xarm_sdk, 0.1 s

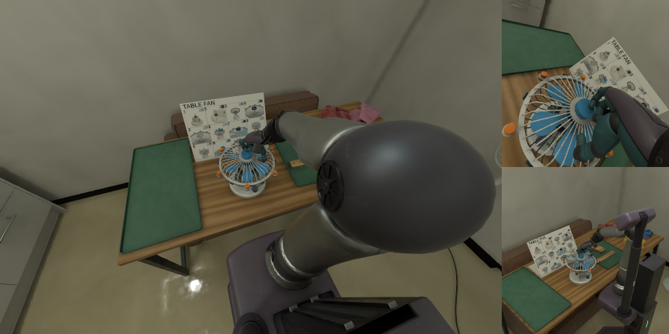R 430 -8 214, 1 0 -100, 85 52 1, 33, tips 15 14 108, 16 79 108, 6 43 74, -10 40 64, -21 38 58. Base. Camera 12 131 708, 59 -18 -79, -30 -95 0
arm.set_servo_cartesian([429.6, -7.6, 213.8, 179.6, 0.2, 121.5])
arm.set_gripper_position(289)
arm.move_thumb(15.0, 13.8, 108.4)
arm.move_index(15.7, 79.4, 107.6)
arm.move_middle(6.2, 43.5, 73.8)
arm.move_ring(-10.1, 40.4, 63.6)
arm.move_little(-21.2, 38.1, 58.0)
base.move(0.0, 0.0, 0.0)

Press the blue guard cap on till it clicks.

arm.set_servo_cartesian([428.8, -7.2, 200.2, 180.2, 0.1, 121.6])
arm.move_thumb(15.3, 13.7, 108.2)
arm.move_index(15.4, 80.5, 109.5)
arm.move_middle(6.2, 43.7, 74.3)
arm.move_ring(-10.1, 40.4, 65.6)
arm.move_little(-21.2, 39.1, 58.8)
